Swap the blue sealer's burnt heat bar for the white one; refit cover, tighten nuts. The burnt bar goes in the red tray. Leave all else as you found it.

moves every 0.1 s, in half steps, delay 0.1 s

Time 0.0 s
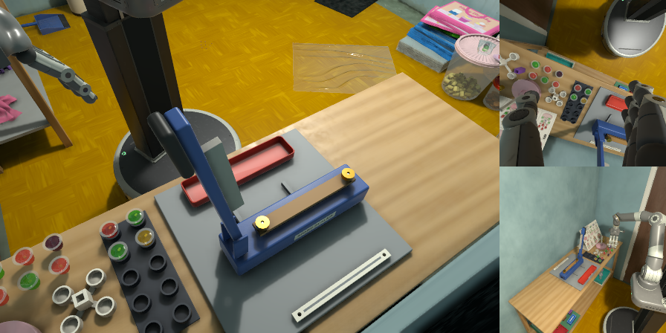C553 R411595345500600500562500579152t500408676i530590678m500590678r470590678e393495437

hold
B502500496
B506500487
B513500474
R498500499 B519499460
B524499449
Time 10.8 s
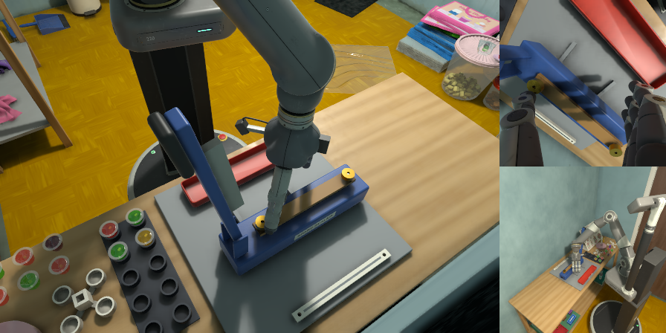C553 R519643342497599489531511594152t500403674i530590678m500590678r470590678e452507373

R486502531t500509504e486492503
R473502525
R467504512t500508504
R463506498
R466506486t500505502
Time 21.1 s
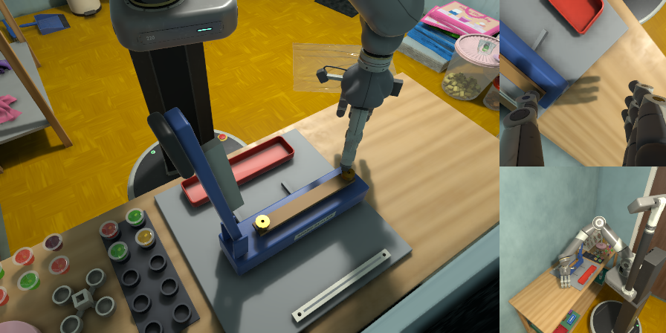C553 R558642376497599487529513595152t500409677i530590678m500590678r470590678e484511380

R498510466t500502501
R512510470t500501501
R519510477t500501501
R514508485t500501501
hold
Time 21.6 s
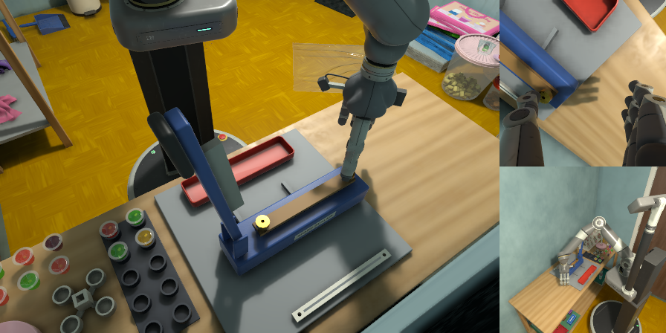C553 R559642368496599487531513594152t500409677i530590678m500590678r470590678e484513378

hold
R500504500t500503501
R502504501e494512487
R514504504
R526504507
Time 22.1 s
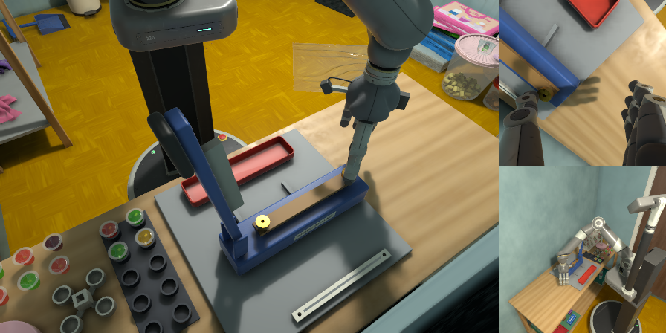C553 R560643367496599488531512594152t500407676i530590678m500590678r470590678e483515377

R530502516t500505502
R524502526
R509502534t500507503
R497502536
R483502532t500508503
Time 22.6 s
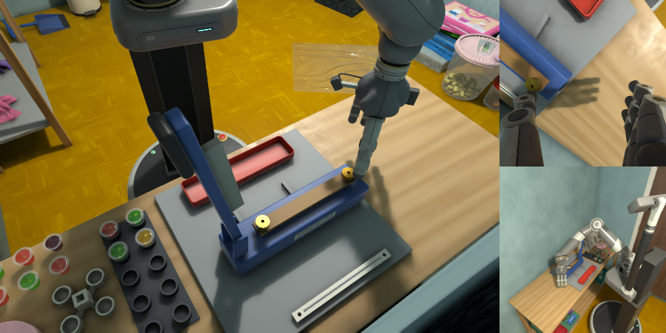C553 R566643372497599489530512595152t500405675i530590678m500590678r470590678e488516378

R472504523
R466504509
R463504498
R467506484
R472508473t500501501
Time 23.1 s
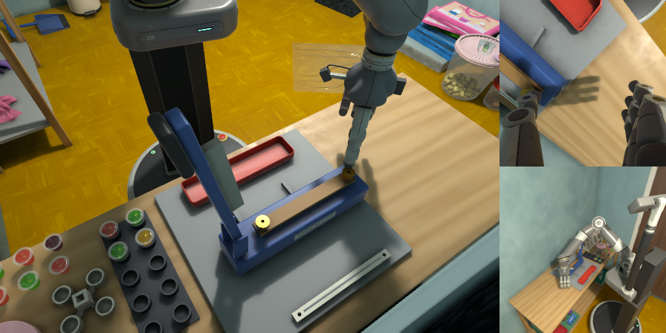C553 R560642377497599487529513595152t500411677i530590678m500590678r470590678e485512380

R484508464t500499500
R498510461t500497500
R515510465t500496499
R523506474
R516494489
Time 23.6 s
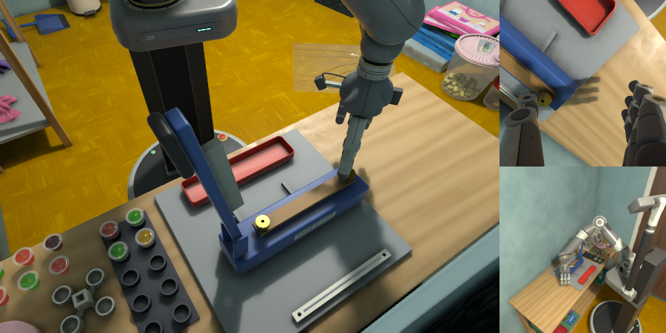C553 R558642369496599488531513594152t500407676i530590678m500590678r470590678e483513378

R504482498
R500484500
Rt500500499
hold
Rt500499499
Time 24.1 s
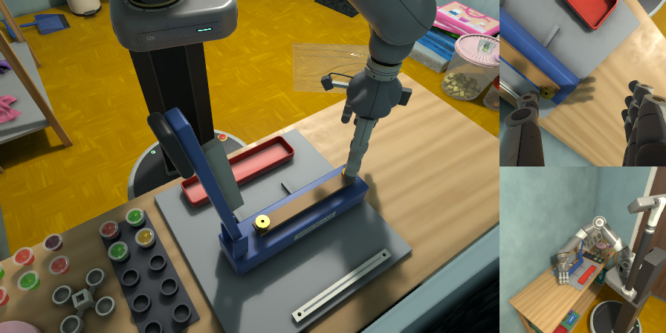C553 R560640368497599490531511595152t500408677i530590678m500590678r470590678e482513377

R498498499t500503500i500496500m500496500r500496500
R499488497503494499500t500512500i500488500m500488500r500488500
R499476494506490499500t500512500e479498492
R494476487506488499500t500510499i500490499m500490499r500490499e475500487
R491482480506488499500t500508499i500490499m500490499r500490499
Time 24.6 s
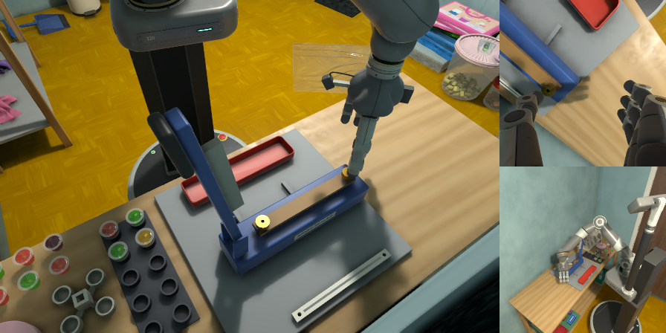C553 R560638367497600491528509596143t500415677i530582679m500582679r470582679e480512377

R491490476507488500500t500507500i500489500m500489500r500489500
R492496471507488500500t500506500i500488500m500488500r500488500
R490500470506488499500t500507500i500487500m500487500r500487500
R489500472506488499500t500507500i500488500m500488500r500488500
R490500470506488499500t500508500i500488500m500488500r500488500
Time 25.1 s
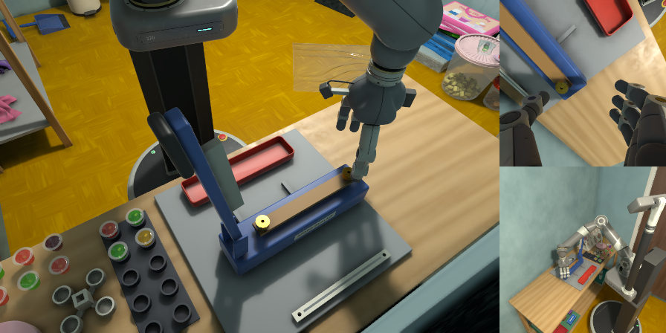C553 R557635361499600497515503599112t500428676i530563678m500563678r470563678e474514373

R490502470506488499500t500509500i500488500m500488500r500488500
R490504470506488499500t500510500i500488500m500488500r500488500
R491502473507490500500t500511500i500488500m500488500r500488500
R491502476506490499500t500511500i500488500m500488500r500488500
R492502479503492499500t500511500i500488500m500488500r500488500
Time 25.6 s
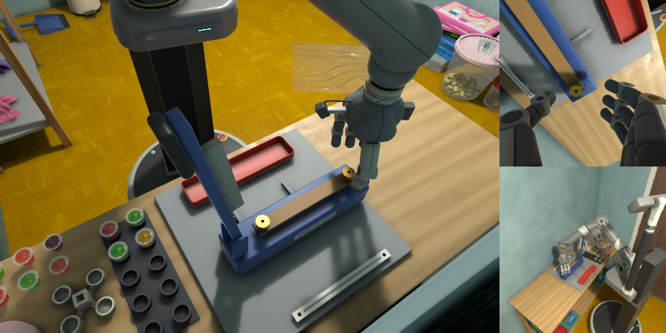C553 R555635353500600503504497600083t500440676i530545678m500545678r470545678e470518368

R494500487502496501500t500510500i500489500m500489500r500489500
Rt500511500i500495500m500495500r500495500
Rt500512500i500496500m500496500r500496500
Rt500512500
Rt500512499
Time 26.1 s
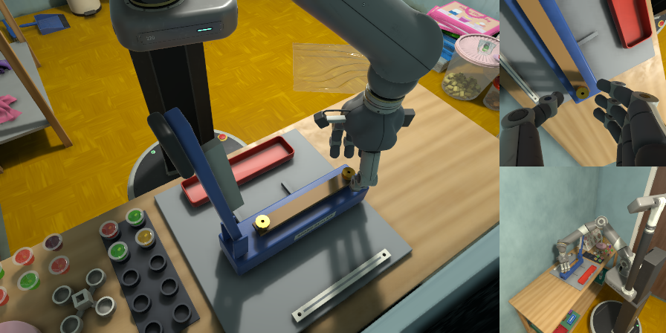C553 R554635350500600505500495600055t500455676i530532678m500532678r470532678e469520367

Rt500508498i500495499m500495499r500495499
Rt500503500i500499500m500499500r500499500
Rt500506498i500497499m500497499r500497499
R500502500t500502501i500502501m500502501r500502501
R500516500t500506499i500498500m500498500r500498500
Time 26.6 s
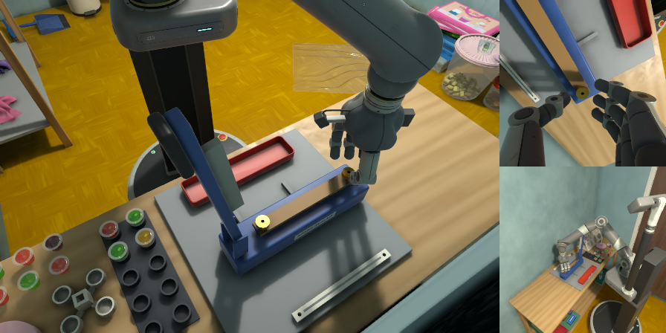C553 R554635350500600505500495600039t500467675i530529677m500529677r470529677e469520367

R500530500t500500501i500502501m500502501r500502501
R501530503501498498500i500501500m500501500r500501500
R501520503
hold
R500502500
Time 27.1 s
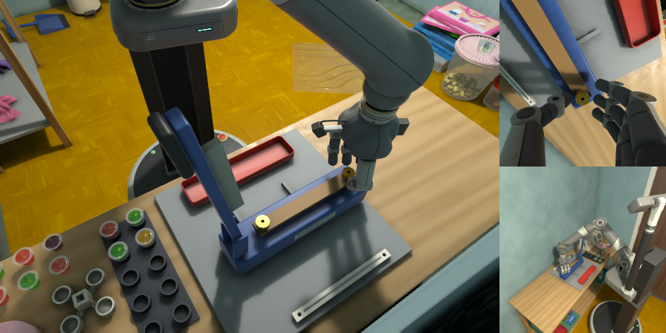C553 R554641350500600505499495600039t500468676i530530678m500530678r470530678e470523365

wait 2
Rt500504500i500496500m500496500r500496500
Rt500512500i500488500m500488500r500488500
Rt500503500i500499500m500499500r500499500
Rt500502500i500498500m500498500r500498500
Rt500501500i500499500m500499500r500499500
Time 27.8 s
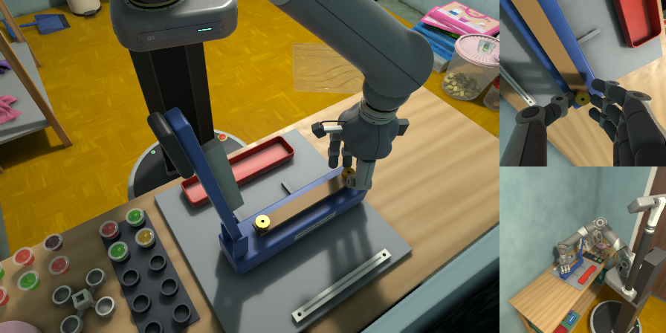C553 R554642350501600505499495600028t500474676i530525678m500525678r470525678e470523365

Rt500505499i500496499m500496499r500496499
Rt500503500i500497500m500497500r500497500
Rt500501500i500499500m500499500r500499500
Rt500502499i500499500m500499500r500499500
Rt500505498i500498499m500497499r500498499
Rt500506498
